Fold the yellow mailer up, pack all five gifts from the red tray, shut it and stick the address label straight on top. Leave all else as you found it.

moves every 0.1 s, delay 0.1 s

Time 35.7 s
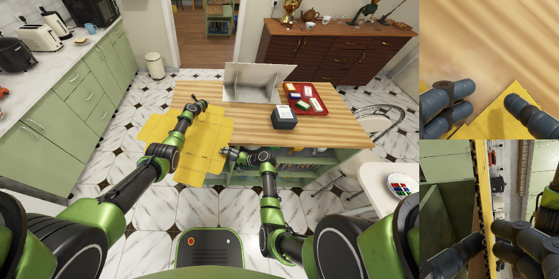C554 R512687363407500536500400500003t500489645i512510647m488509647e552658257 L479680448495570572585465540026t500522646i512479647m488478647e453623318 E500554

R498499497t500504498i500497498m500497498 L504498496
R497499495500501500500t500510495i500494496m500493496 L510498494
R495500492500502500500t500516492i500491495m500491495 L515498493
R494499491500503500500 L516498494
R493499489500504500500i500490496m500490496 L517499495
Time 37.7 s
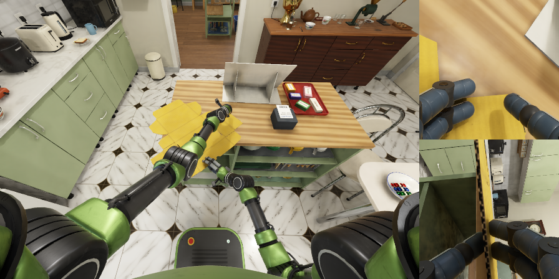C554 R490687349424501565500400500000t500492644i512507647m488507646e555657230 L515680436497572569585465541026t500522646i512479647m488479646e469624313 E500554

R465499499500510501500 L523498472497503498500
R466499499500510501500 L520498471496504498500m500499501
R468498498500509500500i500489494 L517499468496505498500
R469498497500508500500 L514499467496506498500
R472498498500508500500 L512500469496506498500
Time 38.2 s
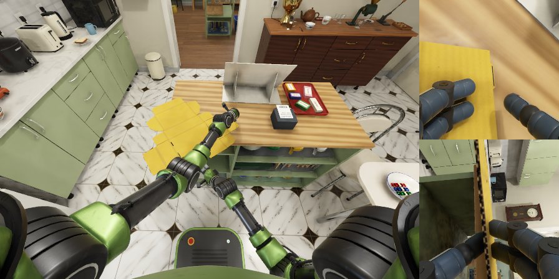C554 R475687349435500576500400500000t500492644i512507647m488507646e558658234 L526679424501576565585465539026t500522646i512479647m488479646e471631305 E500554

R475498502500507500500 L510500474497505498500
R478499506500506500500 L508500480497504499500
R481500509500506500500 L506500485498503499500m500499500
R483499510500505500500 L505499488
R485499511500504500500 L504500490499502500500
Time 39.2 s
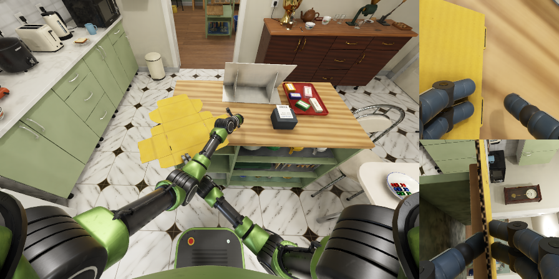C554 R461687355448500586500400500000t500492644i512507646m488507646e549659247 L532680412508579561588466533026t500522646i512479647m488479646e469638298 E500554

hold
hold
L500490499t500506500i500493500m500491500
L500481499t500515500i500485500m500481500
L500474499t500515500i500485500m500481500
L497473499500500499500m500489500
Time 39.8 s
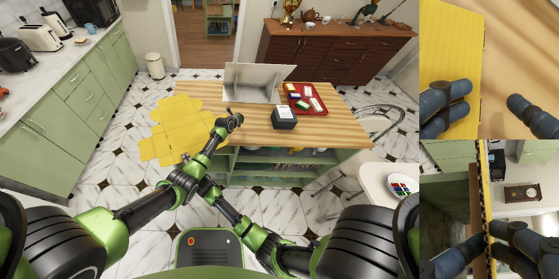C554 R460687357449500586500400500000t500492644i512507646m488507646e549659247 L532678412508579561588466533037t500527646i512474647m488472647e469637298 E500554

R499499498500501500500 L489474500499501498500m500497500
R499500498500502500500 L478474501499502496500m500501500
R499500497500504500500 L464474503498504494500
R499500497500505500500 L452474503497505492500
R498499497500506500500 L444476504496506491500
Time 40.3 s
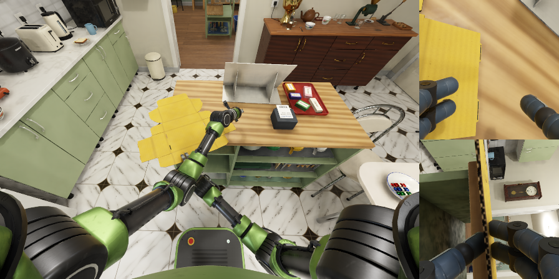C554 R460687356450500587500400500000t500492644i512507646m488507646e548659248 L528668413511579560587464532058t500538646i512463647m488462647e466639297 E500554

R498499497500508500500 L440479505496506490500
R498500497500509500500 L441485505496506491500
R499500497500510500500 L444489505496506491500
R499499497500511500500 L446493504496506491500
R499499498500512500500 L447495504496506491500
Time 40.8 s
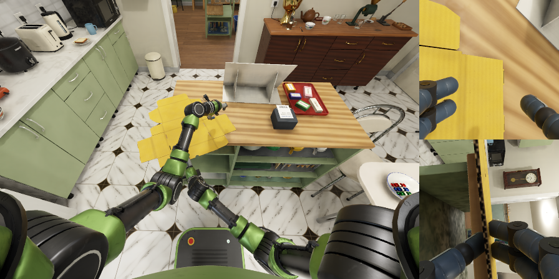C554 R460687356459500591500400500000t500492644i512507646m488507646e547659249 L507660415525580554585454528058t500538646i512463647m488462647e453642298 E500554

R498499499500513500500t500512495m500489495 L447496504496506491500
R498499500500512500500 L448497504497506492500
R499500500500511500500 L447498504497506492500
R499499501500510500500 L447498505496506491500
R500499501500509500500t500513494i500491496 L446498505496505491500
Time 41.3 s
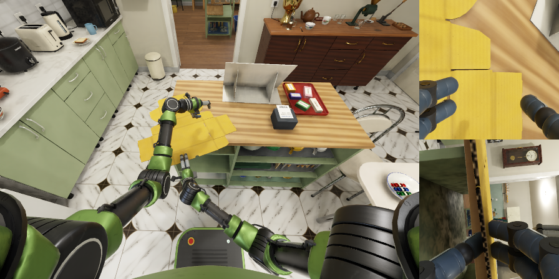C554 R460687356476500597500400500000t500491645i512506645m488507647e543658251 L484659417541579547580445523058t500538646i512463647m488462647e443641301 E500554

R500499501501508500500 L448498504496505491500
R500499501501507500500 L462498502
R500499500500506500500
R501499500
L499499499500501500500
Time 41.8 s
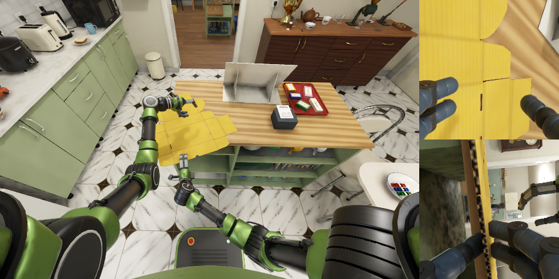C554 R460687356485500599500400500000t500491645i512506645m488507647e539658254 L467658418551576541575438521058t500538646i512463647m488462647e434637306 E500554

hold
hold
hold
hold
L501499499
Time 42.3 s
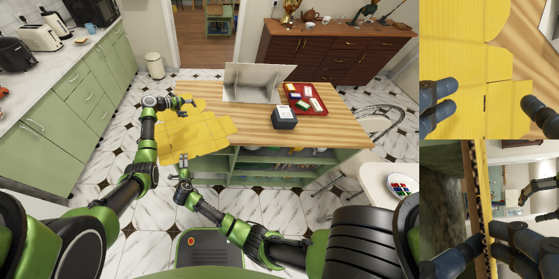C554 R460687356488500599500400500000t500491645i512506645m488507647e538658254 L466658418552576540575438520058t500538646i512463647m488462647e433636307 E500554

R501499499 L502500500
Ri500492497m500489494 L503500500
hold
hold
hold
L464499491503496507500t500497500i500504500m500504500
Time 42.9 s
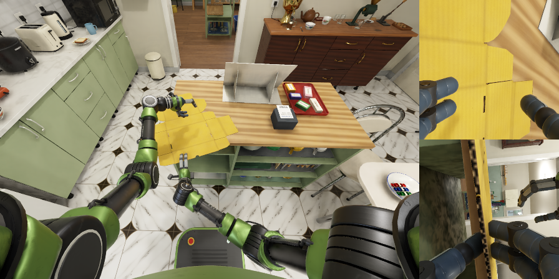C554 R460687356488500599500400500000t500491645i512506645m488506646e539658254 L466659418552576540575438520058t500538646i512463647m488462647e433636307 E500554

L427500482505492514500t500488500i500512500m500512500
R501499499 L401501476507489519500i500512500m500512500
L397501475507489520500t500488500i500512500m500512500
L404503477507490519500t500497499i500503499m500503499
L414504479506491518500t500492498i500507498m500507498
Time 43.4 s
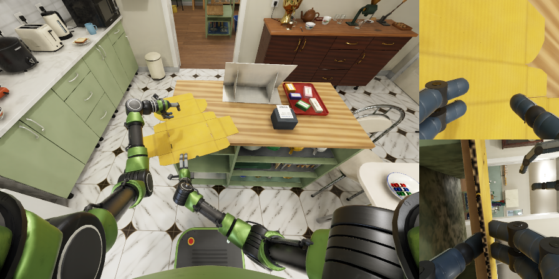C554 R460687356487500599500400500000t500491645i512506645m488506646e539658254 L444659414537579548582447524038t500528646i512473647m488472647e427641299 E500554

L426506481505492516500t500498499i500502499m500502499
L438507484504493513500t500493499i500506499m500506499
L451508487503495510500t500501501i500500501m500501501
L463510490503496508500t500497500i500502500m500502500
L476518493t500502501i500498501m500499501
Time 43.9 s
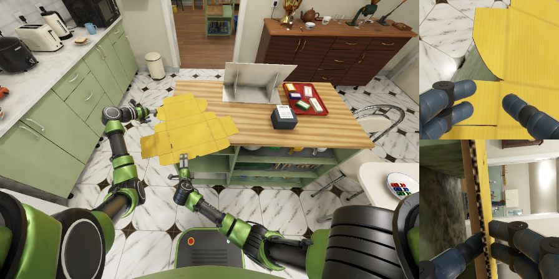C554 R460687356488500599500400500000t500491645i512506645m488506646e539658254 L411662407513581557588464530024t500521644i512480646m488479646e420645292 E500554

L487527496
L494537497t500502501
L499541499
L505539500
L510531502
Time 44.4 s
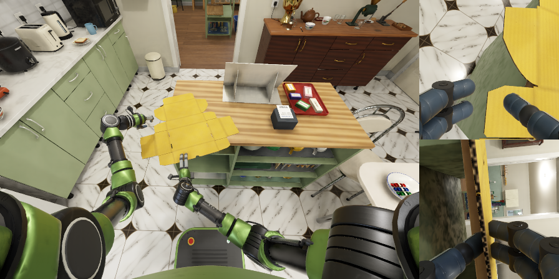C554 R460687357488500599500400500000t500491645i512506645m488506646e539658254 L403673405508580559589468532026t500522646i512479647m488478647e420646289 E500554

R501499499500498500500 L516520505
R500499498500495500500i500493498m500488494 L519509507
R501499498500493500500 L518503508
R501499497500492500500 L515500508
R501499497500492500500 L512499509
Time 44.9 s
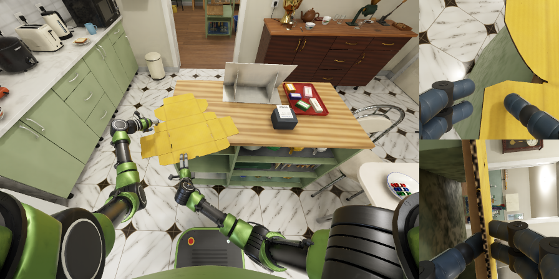C554 R460687356483500599500400500000t500492645i512507646m488506646e540658253 L408682407507580559589468532027t500522646i512479647m488478647e422646289 E500554

R501499497501492500500 L512499510
R500499498501492500500 L514498512
R501499498500492500500 L516498513m500501500
R501500498500492500500 L518498514
R501499498500491501500 L520499515
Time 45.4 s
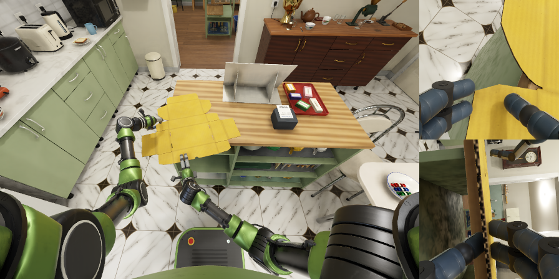C554 R460687356474500596499400500000t500491645i512507646m488506646e544658251 L412682411507580559589468532027t500522646i512479647m488477647e423645292 E500554

R501499498500491501500 L520499515
R501499499500491500500 L520498515m500502499
R501499500500491500500 L519497514
R501499500500491500500 L518496512m500503499
R501499500500491501500 L516495510
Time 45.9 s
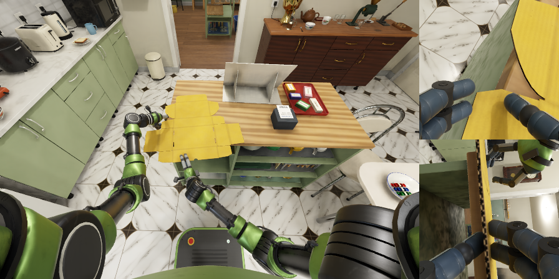C554 R459687355462500592499400500000t500491645i512507646m488506645e547659249 L420682418507580559589469532027t500522646i512479647m488477647e425643296 E500554

R502499500500492500500 L514496508
R502499501500492500500t500514493i500492496m500490496 L512497506
R501499501500492500500 L510497505m500503500
R501499500
hold
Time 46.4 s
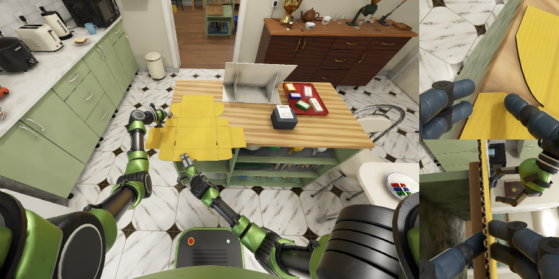C554 R459687356452500588499400500000t500491645i512507646m488506645e549659248 L425681422507580559589468532027t500522646i512479647m488478647e427641299 E500554

L502499500
hold
hold
Lm500503499
R502499498 L502499498 B501501500
R504499497 L504499497 B502502500
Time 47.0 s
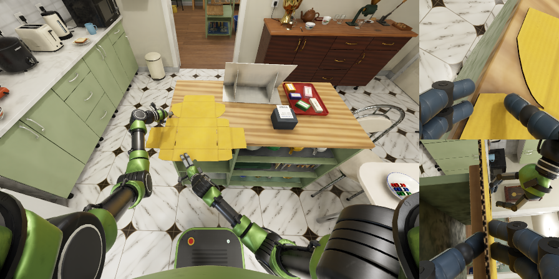C554 R459687356449500586500400500000t500491645i512507646m488506645e549659248 L426681422507580559589468532027t500522646i512479647m488478647e427641299 E500554

R505499496 L506499495 B503504500
R507500494500499500500 L508499494 B505506500
R509500492 L510499492 B506508500
R511500491 L511499491 B507509500
R513499490 L513499489 B508510500
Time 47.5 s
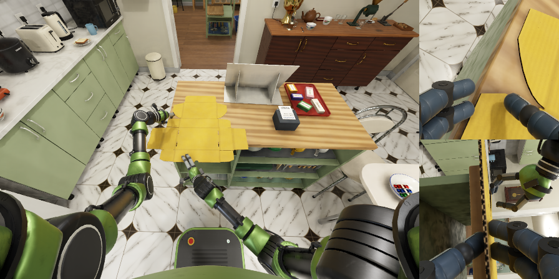C554 R461687354449500586500400500000t500491645i512507646m488506645e551659246 L428681421507580559589468532026t500522646i512479647m488479647e428642298 E500554

R514499488 L515498488m500501499 B508510500
R516500487 L516499487m500499500 B509511500
R517499486 L517499486 B510512500
R517499486 L517500486m500498501 B510512500
R516499487i500491495m500491496 L517500487 B509512500
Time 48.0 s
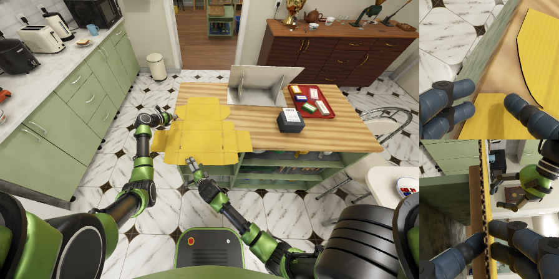C554 R468687350449500586499400500000t500491645i512507646m488506645e556658240 L435681416507580559589469532026t500522646i512479647m488480646e431646292 E500554

R517499486 L517499486m500498501 B509512500
R516499487 L516499487 B509512499
R515500487 L515500488 B509511499
R514500489 L514500489m500499500 B508509500
R513500490 L513500490 B506508500
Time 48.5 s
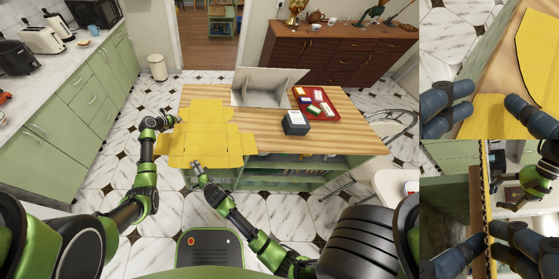C554 R474687345449500586499400500000t500492645i512507646m488506645e562657235 L441681411507580559589468532026t500522646i512479647m488479647e434649287 E500554

R512499491 L512499490 B505507500
R509499492 L510499491 B505506500
R506499494 L507499494 B503504500
R504499496 L505500496 B502502500
R503499497 L503499497
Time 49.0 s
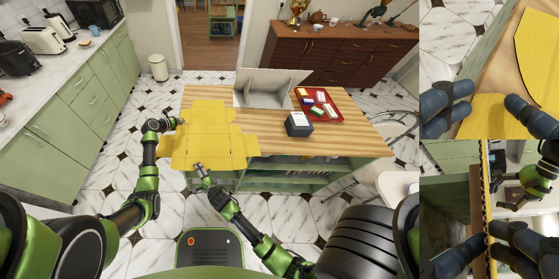C554 R478687342449500586499400500000t500492645i512507646m488506645e565656231 L445681408507580559589468532027t500522646i512479647m488477647e435651284 E500554

Lm500502500
Lm500503499
hold
Lm500504499
Lm500505499
hold
Ri500490496m500492497 Lm500506499
hold
Lm500507498
hold
Lm500507498
Lm500508498
L500498499500500500500t500503500i500497500m500505498
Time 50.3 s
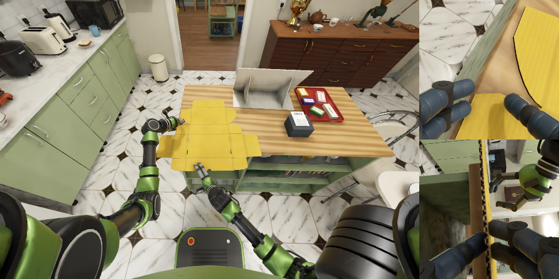C554 R478687342449500586500400500000t500492645i512507646m488506645e565656231 L445681408507580559590469532028t500522646i512479647m488476647e436651284 E500554

L496491499t500511500i500489500m500496498
L492482499t500516500i500485500m500489499
L489477499500500499500t500513500i500487500m500486499
L488478498499501498500m500488501
R500501499502500500500 L489480498498503494500
R500502499503500500500 L489481498496505490500
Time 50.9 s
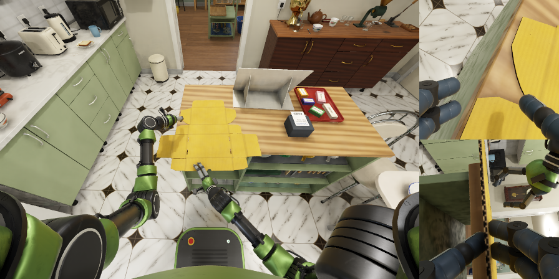C554 R478687342449500586500400500000t500492645i512507646m488506645e565656231 L442676408507580559589468532053t500537646i512465647m488467646e434650285 E500554

R500504499505500500500 L490483498494508484500
R500504499505500500500 L491485498492511479500
R500505499506500500500 L491487499490513474500
R500505500506500500500 L491489499489515470500
R500505500505500500500 L492491500488516468500
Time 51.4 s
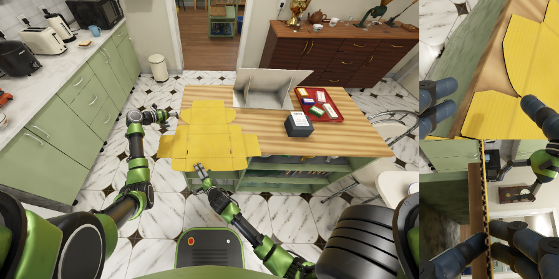C554 R478688342449495586500400494000t500492645i512507646m488506645e565656231 L439669407532581549584451525058t500538646i512463647m488463647e428646292 E500554

R500505500504500500500 L493494500488516468500
R500504499504499500500 L494496500489515470500
R501505499505499499500 L496500499493511479500
R501505499505500499500i500489494m500492497 L498503498
R501505499506500500500 L501504498498502496500
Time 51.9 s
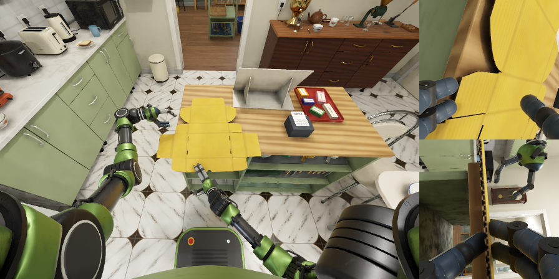C554 R478689342449490585500401488000t500492645i512507646m488507645e565656231 L437667407569566529564425520058t500538646i512463647m488463647e417632308 E500554

R500504499505500500500 L502505498
R500503499 L505513497
L508521496
L512520496
L515514496
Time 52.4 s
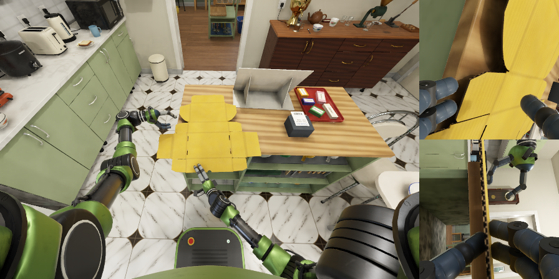C554 R478691342449485585499402482000t500492645i512507646m488507645e564656232 L438670406574562525559422520058t500538646i512463647m488463647e416629310 E500554

L520508497
L524504498
L528501498
L529499500
L522499500
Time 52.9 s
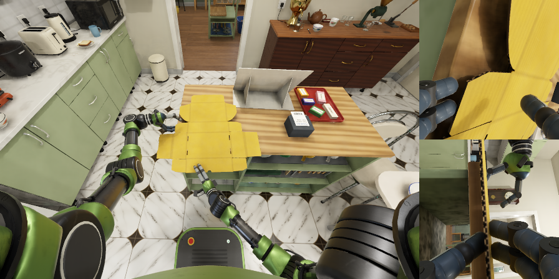C554 R478691342449485585499402482000t500492645i512507646m488507645e564657232 L446675405574563525560422520058t500538646i512463647m488462647e420632308 E500554

L513499499
hold
Lm500501500
hold
hold
R500498499499500500500
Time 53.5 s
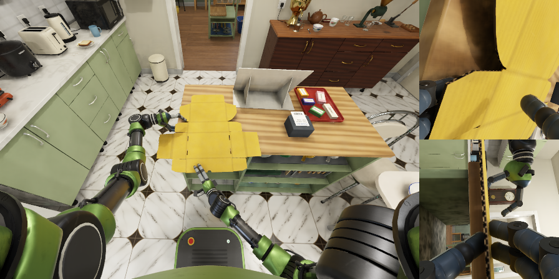C554 R478691342449485585499402482000t500492645i512507646m488507645e564657232 L451675405574563525560422520058t500538646i512463647m488462647e423634307 E500554

R500496499497500500500
R500495498495499500500 Lm500502500
R500495498495499500500
R500496498496499500500
hold
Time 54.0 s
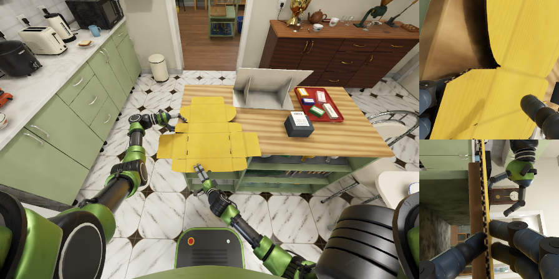C554 R478690342449488585499401486000t500492645i512507646m488507645e565656231 L451675405574563525559422520058t500538646i512463647m488462647e423634307 E500554

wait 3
Rt500511495i500492496m500495498
Rt500504499i500497499m500498500
Rt500499500i500501500m500501500
Rt500498500i500502500m500502500
Rt500497500i500503500m500503500
Rt500496500i500504500m500504500
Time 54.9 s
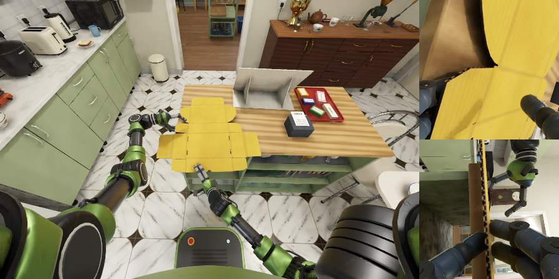C554 R478690341449490585499401488001t500490645i512509646m488508646e565656231 L451675405574563525559422520058t500538646i512463647m488463647e423634307 E500554

Rt500494500i500506500m500506500
hold
hold
Ri500502500m500502500
R501500496
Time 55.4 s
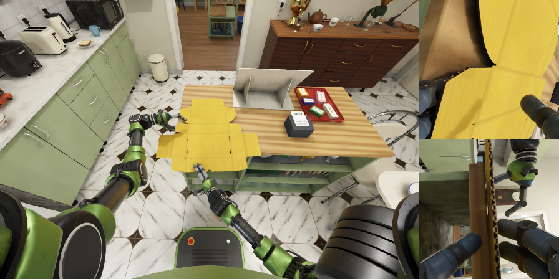C554 R478690341448490585499401488014t500484645i512515646m488514646e565656231 L451675405574563525559422520058t500538646i512463647m488463647e423634307 E500554

R503500479m500501501
R504501460t500499501
R504501452
R504498455
R504486470499500501500
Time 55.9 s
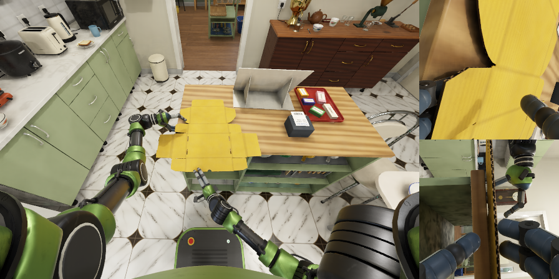C554 R479690332449490585499401488016t500483646i512516647m488516647e571655229 L451675405574563525559422520058t500538646i512463647m488463647e423634307 E500554

R502470483497500501500
R501444493494500501500
R500426498490501501500
R501430505486503505500
R503447513483507510500
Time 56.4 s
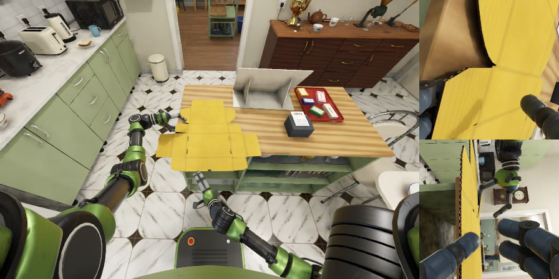C554 R480679325449494586500400492017t500483646i512516646m488516647e579652227 L451675405574563525559422520058t500538646i512463647m488463647e423634307 E500554

R507467527480515519500
R509481539477522526500
R511493544475525529500
R512501544475525530500
R512507541475524530500
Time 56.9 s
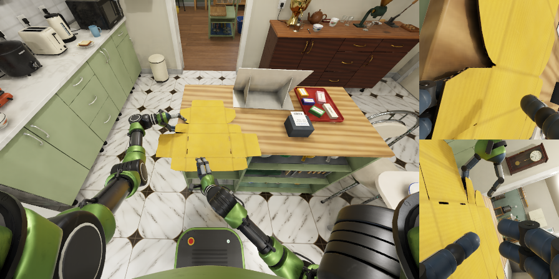C554 R483662337467510594527406520017t500483646i512516646m488516647e568655230 L451675406574563525559422520058t500538646i512463647m488463647e423634307 E500554

R512509540476523530500
R512509539476522530500
R511507538475522530500
R511504537475521530500
R511500536475520531500
